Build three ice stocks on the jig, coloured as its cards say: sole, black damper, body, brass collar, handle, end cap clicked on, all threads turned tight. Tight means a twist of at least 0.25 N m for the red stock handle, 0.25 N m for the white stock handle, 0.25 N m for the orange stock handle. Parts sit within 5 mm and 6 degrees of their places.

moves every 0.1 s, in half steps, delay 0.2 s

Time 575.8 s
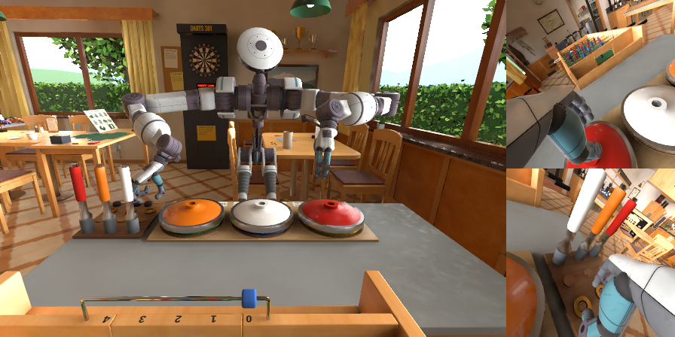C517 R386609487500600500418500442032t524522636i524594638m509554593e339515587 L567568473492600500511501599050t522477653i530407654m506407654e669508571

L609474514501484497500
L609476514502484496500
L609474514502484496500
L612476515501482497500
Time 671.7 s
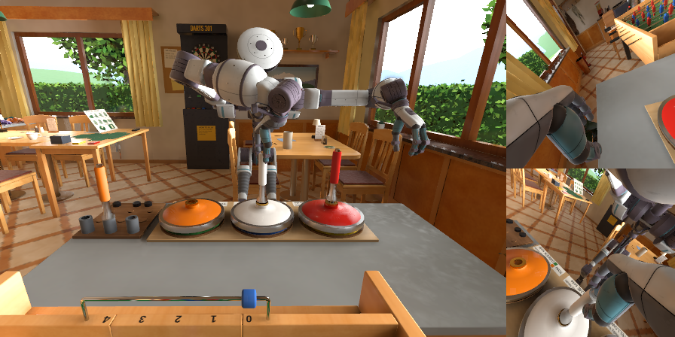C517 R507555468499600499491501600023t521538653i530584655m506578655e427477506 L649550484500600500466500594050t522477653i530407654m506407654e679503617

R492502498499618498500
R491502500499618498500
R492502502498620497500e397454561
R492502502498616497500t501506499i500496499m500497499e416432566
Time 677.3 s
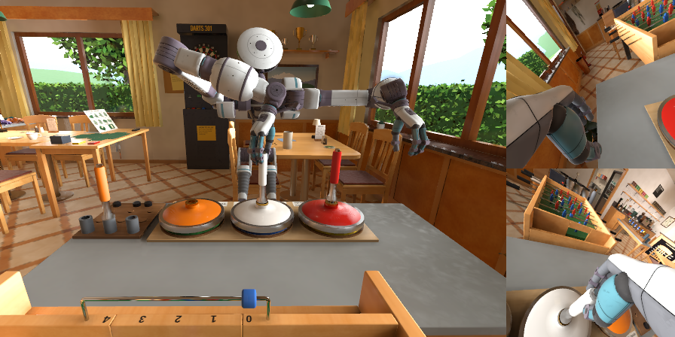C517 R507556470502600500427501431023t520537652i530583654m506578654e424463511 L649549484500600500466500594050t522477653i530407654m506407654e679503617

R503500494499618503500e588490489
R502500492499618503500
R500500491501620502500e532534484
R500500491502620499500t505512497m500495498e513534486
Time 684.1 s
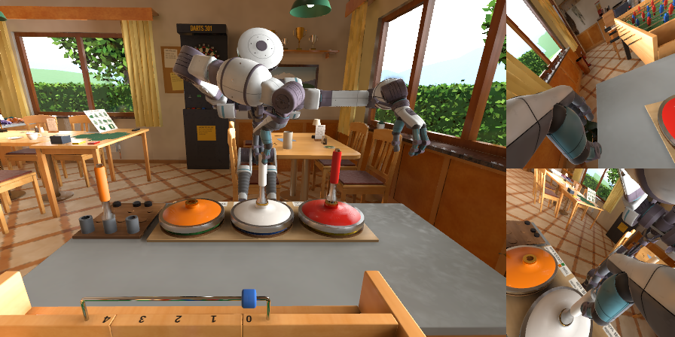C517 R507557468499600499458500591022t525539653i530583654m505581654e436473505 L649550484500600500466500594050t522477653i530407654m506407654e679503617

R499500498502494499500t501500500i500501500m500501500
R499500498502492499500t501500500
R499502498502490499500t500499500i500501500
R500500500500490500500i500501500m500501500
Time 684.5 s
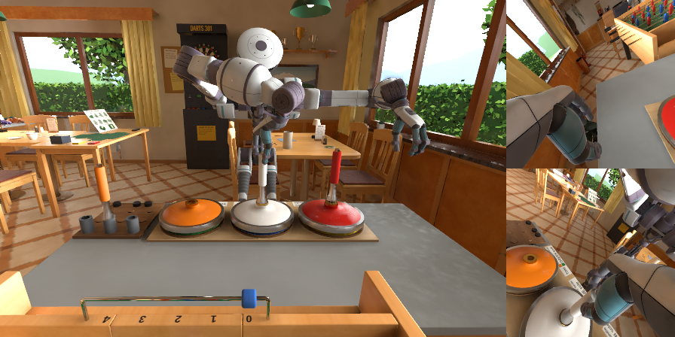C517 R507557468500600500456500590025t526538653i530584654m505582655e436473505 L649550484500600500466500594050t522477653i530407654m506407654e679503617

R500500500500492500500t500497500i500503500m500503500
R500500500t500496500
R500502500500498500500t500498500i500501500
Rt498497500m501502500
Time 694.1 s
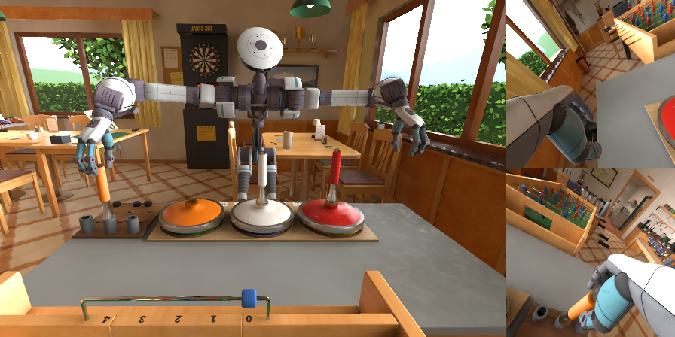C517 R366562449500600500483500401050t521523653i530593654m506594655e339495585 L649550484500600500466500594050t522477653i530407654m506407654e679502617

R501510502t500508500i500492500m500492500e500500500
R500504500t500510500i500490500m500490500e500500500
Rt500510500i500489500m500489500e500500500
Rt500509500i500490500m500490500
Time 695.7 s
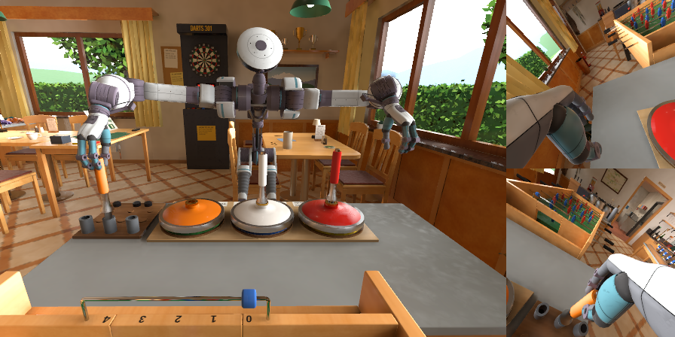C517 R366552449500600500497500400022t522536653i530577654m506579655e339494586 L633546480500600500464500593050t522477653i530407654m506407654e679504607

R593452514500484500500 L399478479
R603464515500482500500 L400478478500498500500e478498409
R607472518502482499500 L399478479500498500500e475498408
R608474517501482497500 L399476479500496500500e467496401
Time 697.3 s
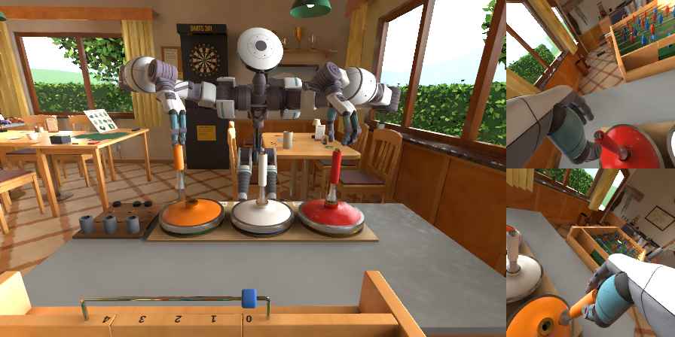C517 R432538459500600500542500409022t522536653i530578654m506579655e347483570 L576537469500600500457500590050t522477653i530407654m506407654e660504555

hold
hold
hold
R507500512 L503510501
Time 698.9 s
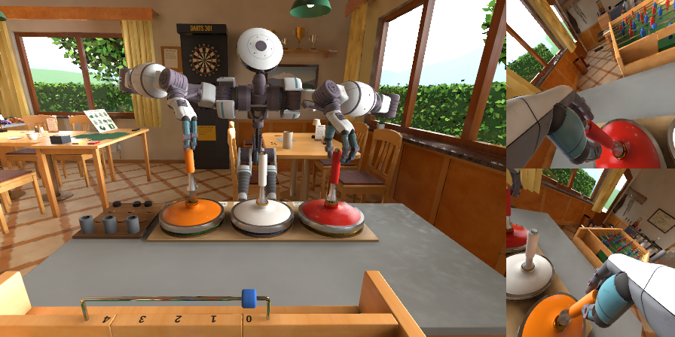C517 R438544469500600499542499409022t522536652i530578654m506579655e345485573 L577553469500600500457500590050t522477653i530407654m506407654e661511557

R497516499
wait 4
L500502496
hold
L498502497
hold
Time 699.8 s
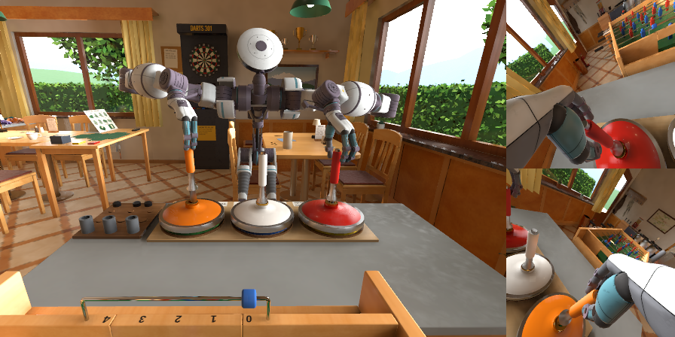C517 R438544469500600499542499409022t522536652i530578654m506579655e345485573 L577554469500600500457500590050t522477653i530407654m506407654e661511557

hold
R497508499
R497500499
R497490499
R500482500
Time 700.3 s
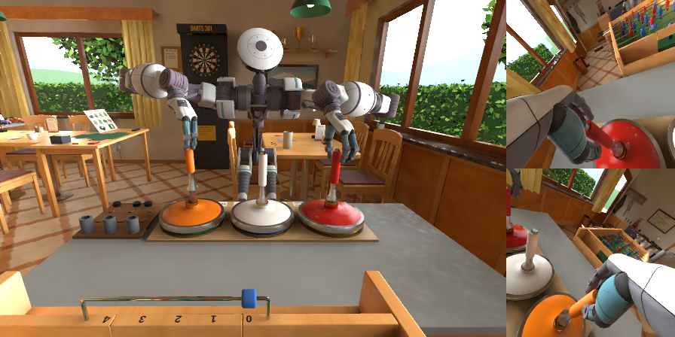C517 R438544469500600499542499409022t522536652i530578654m506579655e345485573 L577554469500600500457500590050t522477653i530407654m506407654e661511557

R500478500
R501482502t503524493m500489496
R501488502
hold
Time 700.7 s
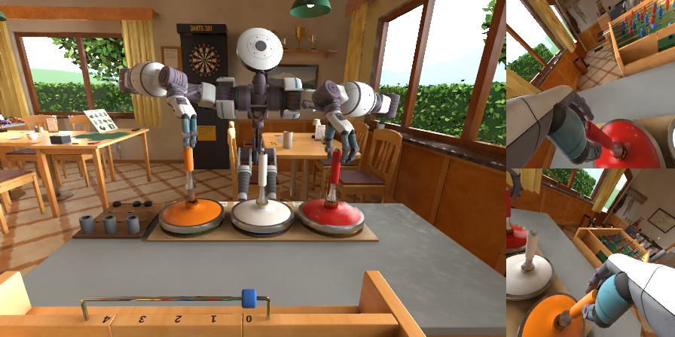C517 R438541469500600499542499409022t522536652i530578654m506579655e345484573 L577554469500600500457500590050t522477653i530407654m506407654e661511557

hold
hold
R500506500498500501500
R499512503
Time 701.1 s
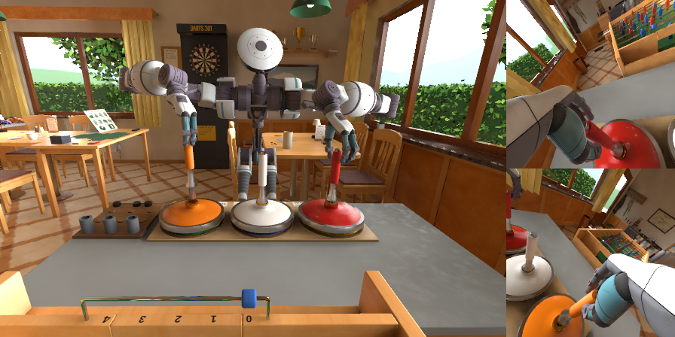C517 R438540469500600499542499409022t522536653i530578654m505579655e345484573 L577554469500600500457500590050t522477653i530407654m506407654e661511557

R499514503
R498510501
R500506500
R500504500
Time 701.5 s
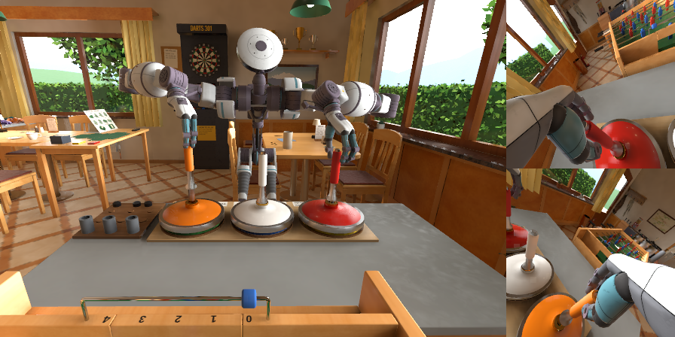C517 R438543469500600499542499409022t522536653i530578654m505579655e344485574 L577554469500600500457500590050t522477653i530407654m506407654e661511557

R500504500
R500506500
hold
hold
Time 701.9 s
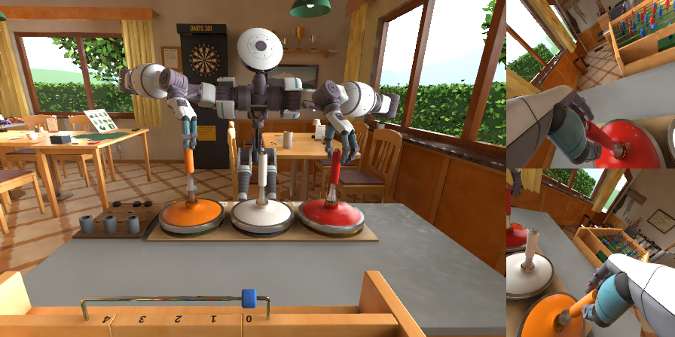C517 R438544469500600498542499409022t522536653i530578654m505579655e344486573 L577554469500600500457500590050t522477653i530407654m506407654e661511557

R501498502498500501500
hold
hold
R500506500e500498500 L500502500t499499500i500501500m500502500
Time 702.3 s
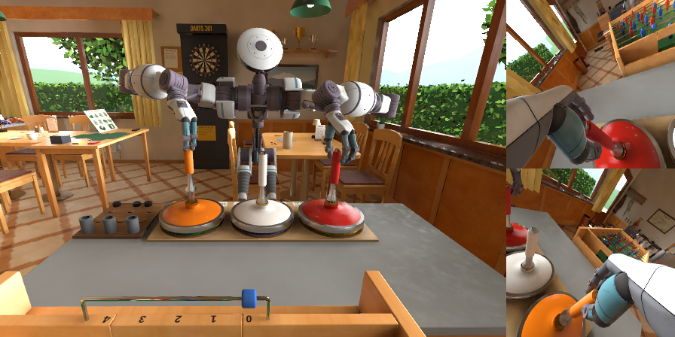C517 R438545469499600498542498409022t522536653i530578654m505579655e344486574 L577554469500600500457500590050t522477653i530407654m506407654e661511557

R501518502e500498500 Lt499495500i500505500m500505500
R501528502e501506497 Lt500492500i500508500m500508500
R501534502e499510498 L500502500t500490500i500510500m500510500
R500530500e499510498 Lt500490500i500510500m500510500
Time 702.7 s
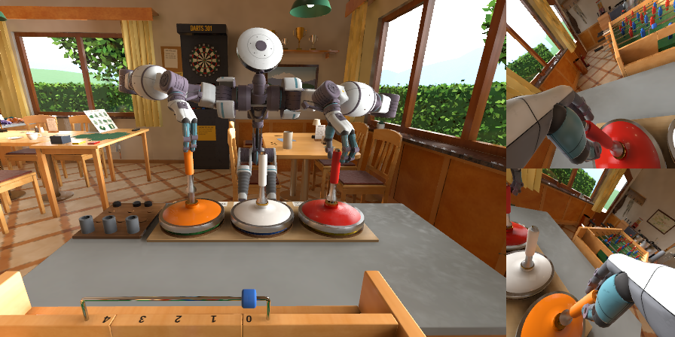C517 R438547469499600498542498409022t522536653i530578654m505579655e344486573 L577554469500600500457500590043t521474653i530410654m506410654e661511557

R500520500e501506497 Lt500497500i500504500m500505500
R501512502e500502500 Lt500501500m500501500
R501506502 Lt501492498i500505499m500501499
R500502500 Lt502482495i500511497m500505498
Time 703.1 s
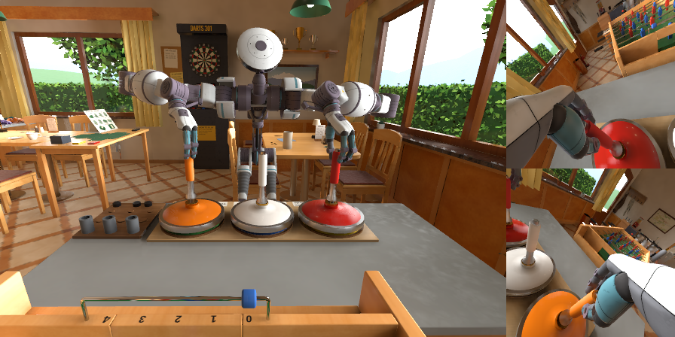C517 R438553469499600498542499409022t522536653i530578654m505579655e344488573 L577554469500600500457500590027t521467654i530419655m506420655e661511557

Lt502476493i500514495m500507497
Lt502478494i500513496m500505498
L502498499i499514496m500504499
R502498499500504500500t501522494i499487496 L502498499500504500500t502480495i499513497e502492503
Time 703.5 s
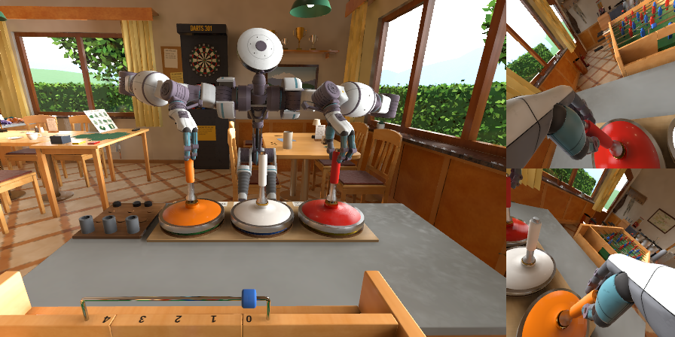C517 R438554470499600498542498409022t522536653i530578654m505579655e344488573 L577554469500600500457500590023t521465653i530420654m506424653e661512557

R500498500500530500500t501519495i499488497m501491496 L502498499500524500500t502482495i499512496m500503499e517490525
R500498500502558499500t501517495i499490497e509502479 L501500502500548500500t502483496i500511497m500502500
R498498501500576500500t500515496 L502500503501562502500t501484496i500510497
R498498501500588500500t500514496i499490497m501491496e529484447 L502500503501568502500t501485496
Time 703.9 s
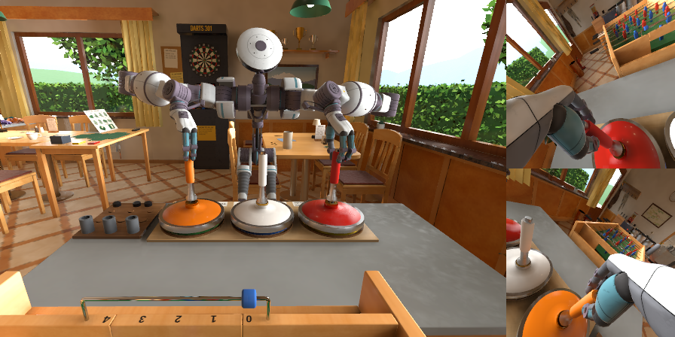C517 R438554469500600499524499403022t522537653i530578655m505580655e345487571 L577554469501600500472500596023t522465653i530420654m505424653e664510561

R496498500500594500500t500513496i499490497 L502500503499574503500t500486496
R497498502501600502500t500512497m501492497e556462416 L503500505499578503500t500487497
R499498503501602502500i499491497 L505500504501580502500
R499498503501604502500t499512497 L505500504501582502500t500488497
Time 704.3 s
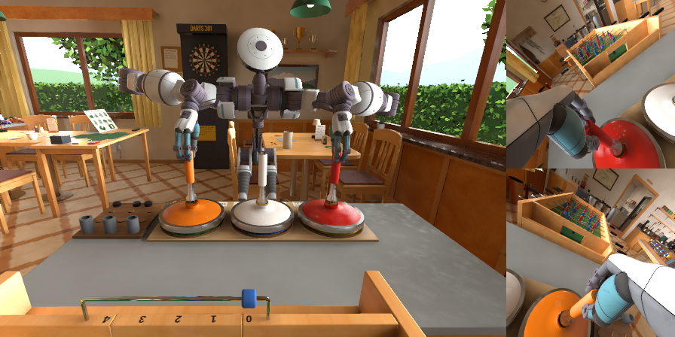C517 R438554469501600499462500408023t523536653i530579655m506580655e352484559 L577554469501600500522500598023t522464653i530419655m505423654e669510571

R500498504503602501500e578480407 L505500504502580503500i500511497
R502498503504600502500e579470416 L505500504502580503500
R503498505504602502500e587446426 L506500506501580502500
R503498505504606502500e589428438 L507500505501584502500
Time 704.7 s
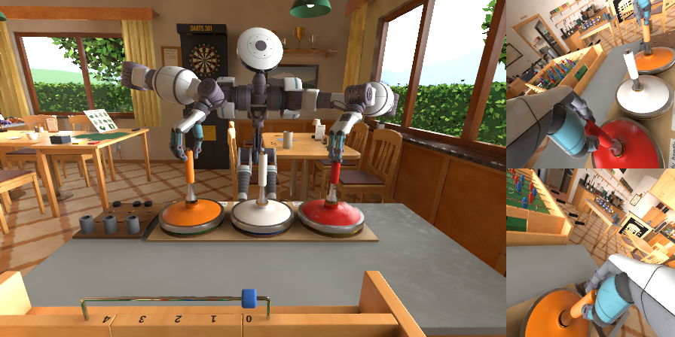C517 R438554468501600499411501455023t522536653i530579654m506580655e366479541 L577554469501600500570500571023t522464653i530418655m505423654e669510573

R505498504503610501500e592434443 L506500503503588501500
R505498504503614501500e578460451 L506500503503592501500
R505498504503618501500e555492459 L506500503502594499500t501491498i499513497m501505498
R506498503503618501500 L508500502502594499500
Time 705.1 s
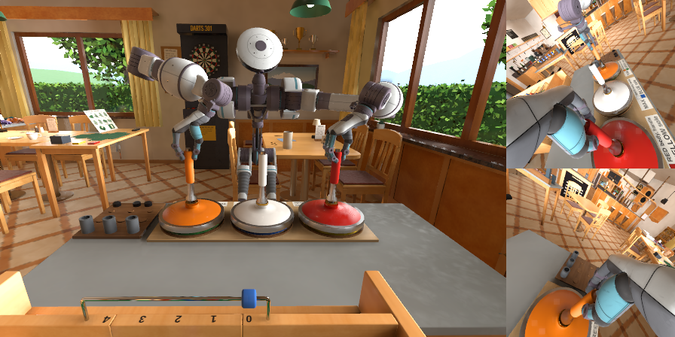C517 R437554468501600499404501530023t523537653i530579654m506580655e382467531 L577554469500600499598500518023t521463653i531418655m505422654e665513563

R506498503503618501500e516522479 L507500501503594498500e445506416
R507498501502618499500 L509500500503594498500
R507498501502618499500t498511497e484520504 L509500500502594496500
R506498499501618497500 L509500500501594497500
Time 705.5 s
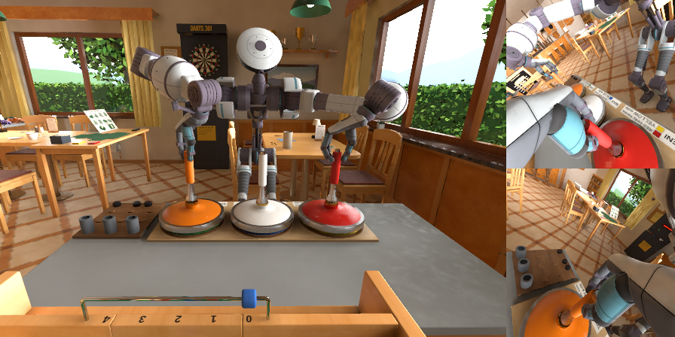C517 R436554468499600499457500590023t523537653i530579654m506580655e386471527 L577554469499600499589501455023t520463653i530418655m506421654e654515548

R506498499501620497500 L508498498501594497500e445466435
R505498497500620496500 L507498496502594496500e448432440
R503498498500614496500 L507498496502592496500t504490498e455414452
R502498496498608497500 L507498496501586497500e457402460
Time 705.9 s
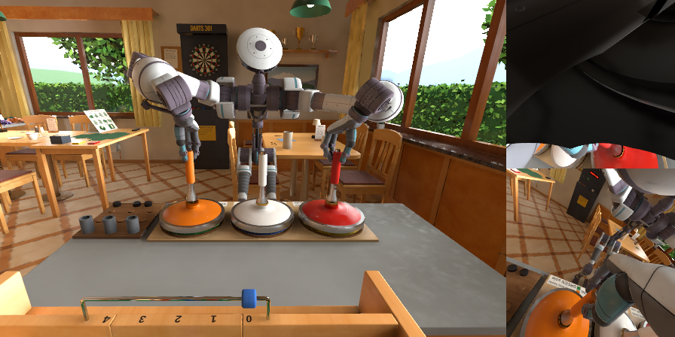C517 R437554469499600500538500593023t523537653i530579654m506580655e377474532 L577555469499600499543500410023t519463653i530418655m506422654e644510535

R502500496499608498500t499506499i500495499m500496499 L509498495501584497500t502494499i500506499m500503499e457390469
R502498495499614498500t500501500i500499500m500499500e421508588 L509498495501588497500t500499500i500501500m500501500e457390476
R502498495498596497500t500499500i500501500m500501500e449512556 L506498494501576497500t500500499i500499500m500499500e465414483
R498500497498556497500 L504500495501544497500t500501500e479456491
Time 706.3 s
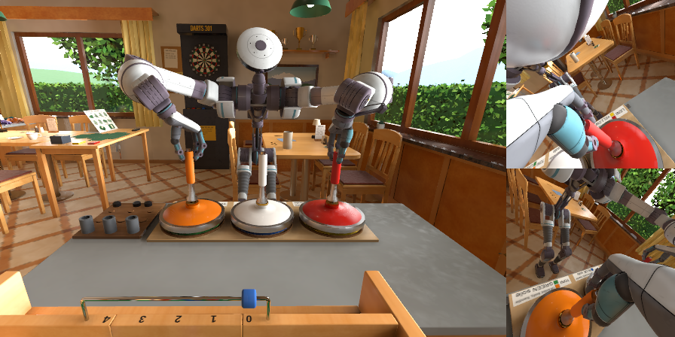C517 R437554469498600501591501541024t523536653i531581655m506580655e363474547 L578555468499600500484500401024t519464653i530418655m505421655e635490528

Rt500499500i499500500m500501500 L504498495i500499500m500499500
R502500495t500499500m500501500 Lt500501500i500498500
Rt500496500i499502499m500504500 Lt500504500i500495500m501497499
Rt499495500i500503499m500505500 Lt501505500i500496500m501495499
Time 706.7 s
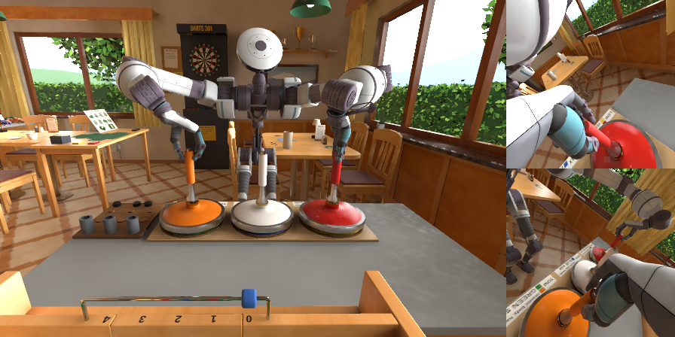C517 R437554468500600501598500517028t523535653i530583655m506582655e359475553 L578554468500600500465500406028t519466653i530417655m505418655e633484527

Ri500504499m500503499 Li500498500m501495499
hold
R502500499500474500500i499500500 L498500501500472500500t501500500m499500500e501482506
R503500498500434500500i500499500 L497502499498428501500m500501500e509480511
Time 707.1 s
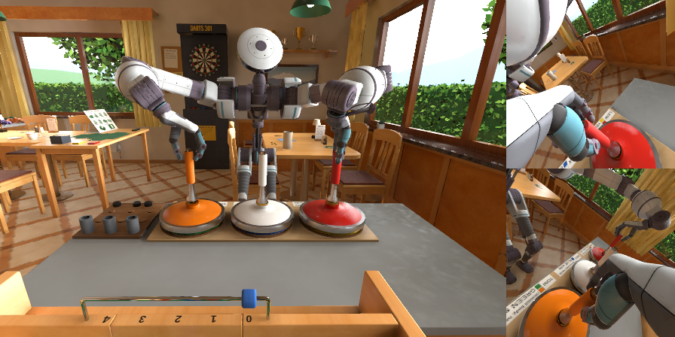C517 R437554468500600500599500517036t522530653i530587654m506586654e358475553 L578554468500600500465500406037t520470653i530413655m506412654e633484527

R504502495500406500500 L499500498498394501500
R506500494500396500500 L502504499500384500500e549506541
R507502496501394502500 L504502502501382502500i500501499
R504498500501392502500 L502498503499382503500
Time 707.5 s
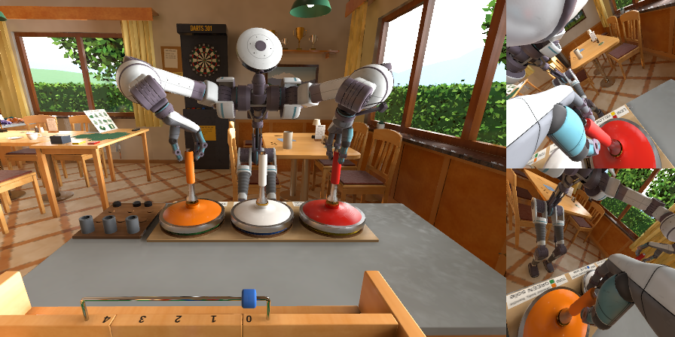C517 R437554468501600499574499567037t522530653i530587654m506586654e368476540 L577555468501600500526499403037t521470653i530413655m506413654e637482532

R503498501502394503500e569490443 L503498505498382504500
R503498501499394503500 L502498503498382504500i499501500
R505500502499396503500e551482464 L500498504499384503500e576502602
R504500502500396504500 L500500504499386503500
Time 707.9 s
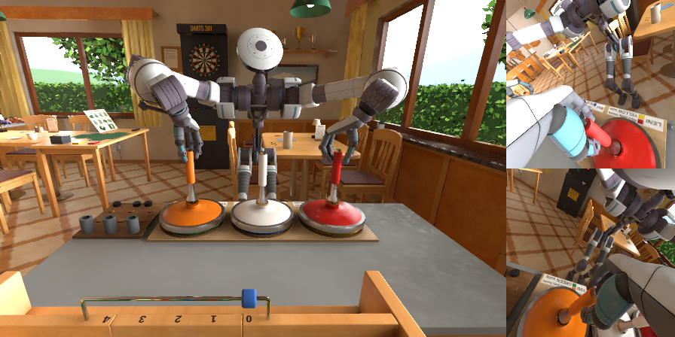C517 R438554467502600500510500600037t522530653i530587654m506586654e381475529 L578555468502600500589498454036t521470653i530414654m506413654e652485547

R503498501500404504500 L498498505497394502500e558496594
R501500502499416503500e519476494 L498498505497406502500
R501500502499424503500e520454503 L498498504497414502500
R501500502499430503500 L497498502497422502500
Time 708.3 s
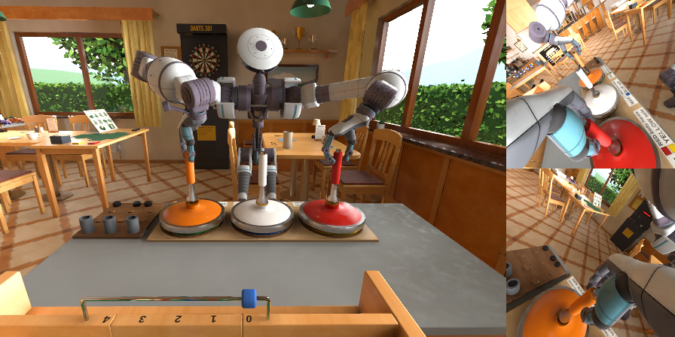C517 R438554468501600500446500584037t522530653i530587654m506586654e386472526 L578555469502600501597498525036t521470653i529414654m506413654e663484564

R501498502499436503500e503470510 L498500504497430502500
R499500503500442500500 L499500503497436502500
R499500503500444500500 L497500502498438501500e514512524
R499500503500444500500 L497500502497436499500e512532514
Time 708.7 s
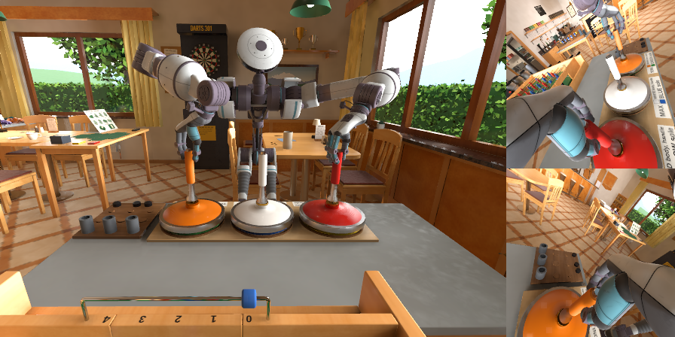C517 R439554468501600500414500551036t522530653i530587654m506586654e387466528 L577555469500600501572499569036t521470653i529414654m506413654e667480573

R501500502498442501500 L498500501499434498500e508536502
R501500502498440501500 L499500498497434499500e503532494
R499500503500438500500e464502530 L497500499497428499500e496532477
R498498501499430498500 L497500499497420499500
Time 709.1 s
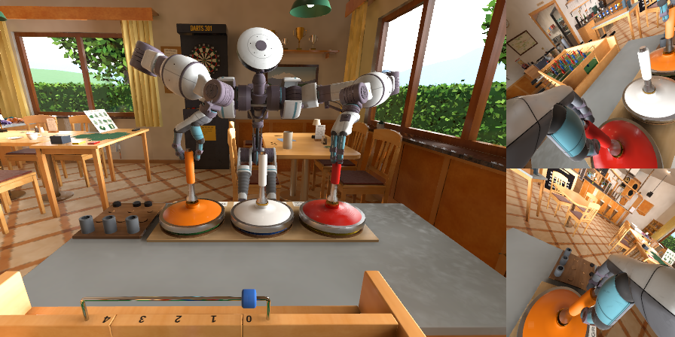C517 R438554469500600501401500512036t522530653i530587654m506586654e383464532 L577555469500600501535499594036t521470653i529414654m506413654e668487573

R497500502499424498500 L496498500499412498500
R497500502497416499500 L495496498499406498500
R498502504499410498500e417544565 L496500498500398496500e445470407
R497500502499404498500e405568577 L496500498500392496500
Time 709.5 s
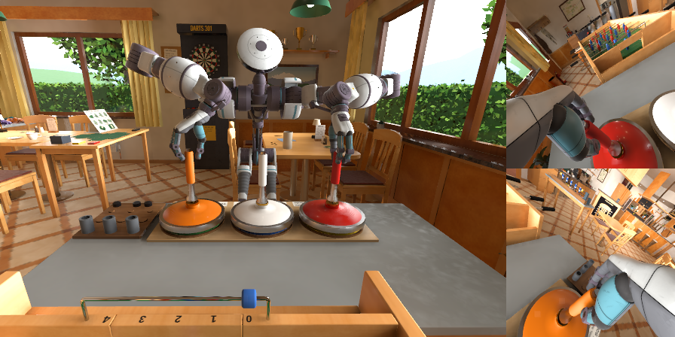C517 R438554469500600501408500460036t522530653i530587654m506586654e373465540 L577554469499600500475499597036t521470653i529414654m506413654e664487564

R494502501499400498500 L495500496500388496500
R491502500498398497500 L496500498502386496500e413478395
R494500501498398497500e426540600 L497500499502386496500e407446408
R496498500498404497500t499504500i500498500m500497500 L499498498502392495500t500497500i501503500m500503500e404422424
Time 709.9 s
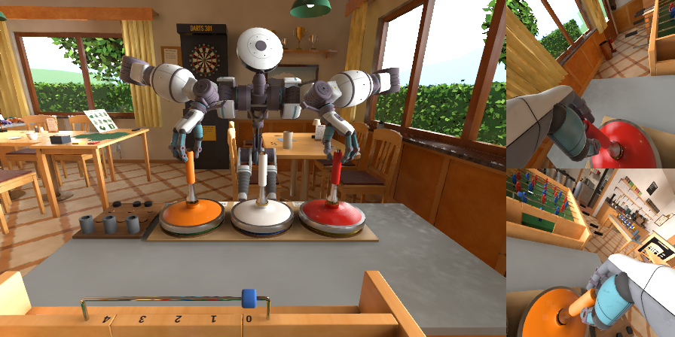C517 R438554469499600501456501410036t522530653i530587654m506586654e356477556 L576555469498600499415499552036t521470653i529414654m506413654e650483544

R497498499500412496500t499505500i500495500m500496500 L501496497502402495500t500495500i501504500m500506500e411426440
R495500498500422496500t500505500i500492500m500496500 L501498497502412496500i500504500m500504500e424440456
R496500498500448496500t500504500i500501500m500496500 L501498497503440498500t500496500i500499500m500499500e447458472
Rt500504500m500496500 Lt500496500m500499500
